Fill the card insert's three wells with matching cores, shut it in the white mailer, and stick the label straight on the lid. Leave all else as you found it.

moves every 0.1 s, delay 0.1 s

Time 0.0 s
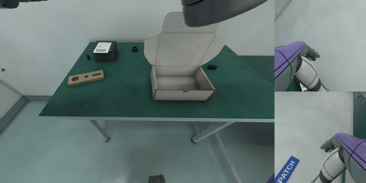C551 R538487334490492599599500510096t515488623i521606624m504606625r487607622e583466272 L459498327544514589590491457096t515512623i521394624m504394625r487393622e407540278

hold
R500497500e498495496 L500497500e505503502
R500491499e497487493 L500491499e509501503
R500484498e498482494 L500484499e509494501
R500478498e500479495 L500478499e510488500
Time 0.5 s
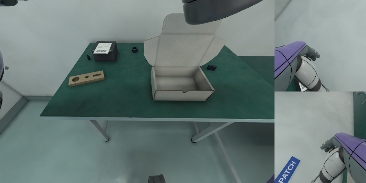C551 R538487335490492599599500510096t515488623i521606624m504606625r487607622e582465271 L459497327544514589590491457096t515512623i521394624m504394625r487393622e409542279

R500473500e501479495 L500473499501500500500e514486503
R500474500501500500500e502480495 L501474500e514487503
R501478500e501481497 L500478500e512488502
R500480500e500481498 L500480500e511489500
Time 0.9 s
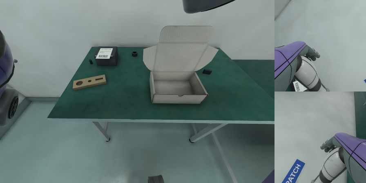C551 R538485336490491599599500510096t515488623i521606624m504606625r487607622e582465271 L459495329544513589590492456096t515512623i521394624m504394625r487393622e414546282

R500481500e500481499 L500481500e511489500
R500480500e500481498 L500480501e513489501
R500480501e501482498 L500479500e514489501
R500480501e501482499 L500480500e517491502
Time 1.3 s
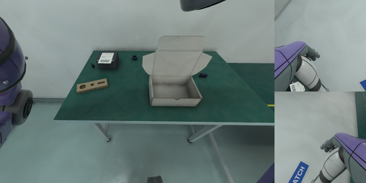C551 R538484338490491599599500510096t515488623i521606624m504606625r487607622e582466272 L458495331544513589590492456096t515512623i521394624m504394625r487393622e418549284

R500480500e500481499 L500481501e523494502
R500484501499500500500e499481501 L500484501e528499500
R500491502e498486503 L500491501e530505498
L500498501499500500500e525508499
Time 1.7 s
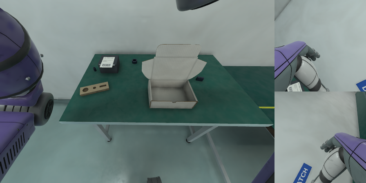C551 R537486341490491599599500510096t515488623i521606624m504606625r487607622e582467274 L458496333544513589590492456096t515512623i521394624m504394625r487393622e427556287

Le514505501
hold
hold
hold
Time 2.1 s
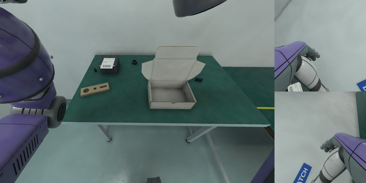C551 R537487341490492599599500510096t515488623i521606624m504606625r487607622e581466275 L458498334544515588590491456096t515512623i521394624m504394625r487393622e434559287

R500500500
Li501500500r500505501
Lm501500500r500528499
Li502500500m502500500r501560478
Lr502560452
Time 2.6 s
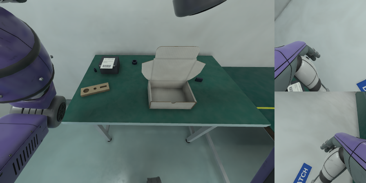C551 R537487341490492599599500510096t515488623i521606624m504606625r487607622e581466275 L458497334544514588590491457096t515512623i522395624m504394625r487410622e434559287

Lr504536447
Lr502508468
Lr500501490
Lr500500496
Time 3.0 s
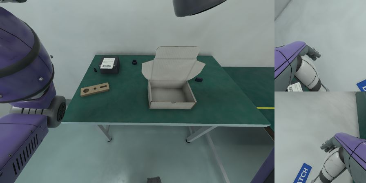C551 R537487341490492599599500510096t515488623i521606624m504606625r487607622e581466275 L458497334544514588590491457096t515512623i523394624m506394625r490459570e434559287

hold
Ri501500500r500495501
Rm501500500r500472499
Ri502500500m502500500r501440477
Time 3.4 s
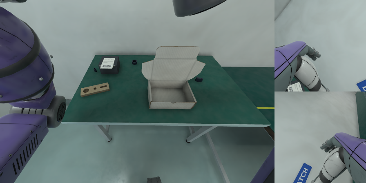C551 R537487341490492599599500510096t515488623i522605624m504606625r487604622e581466275 L458497334544514588590491457096t515512623i523394624m506394625r490460566e434559287

Rr502440452
Rr504465451
Rr502491466
hold
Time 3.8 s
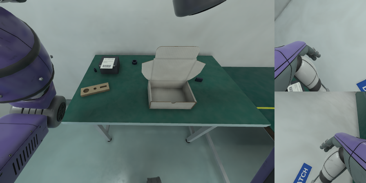C551 R537487341490492599599500510096t515488623i523606624m506606625r490540575e581466275 L458497334544514588590491457096t515512623i523394624m506394625r490460566e434559287

Rr500500494
hold
R502502501498500501500
R506506503496500502500
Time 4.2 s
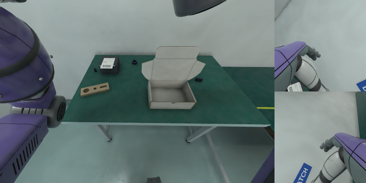C551 R537487341490492599599500510096t515488623i523606624m506606625r490540566e581466275 L458497334544514588590491457096t515512623i523394624m506394625r490460566e434559287

R510510505493501505500e510503496
R515516507489501507500e513504494
R518521508486500510500e518506492
R519527507483499514500e523509490
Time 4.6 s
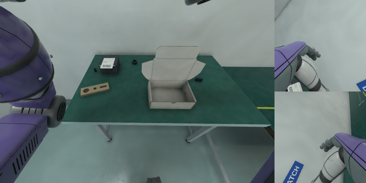C551 R543493344491504600599510509096t515488623i523606624m506606625r490540566e585468273 L458497334544514588590491456096t515512623i523394624m506394625r490460566e434559287

R519532506481499518500e526512489
R517535503479498522500e529516487
R512537500479496527500e531519485
R504537496479494532500e533523484
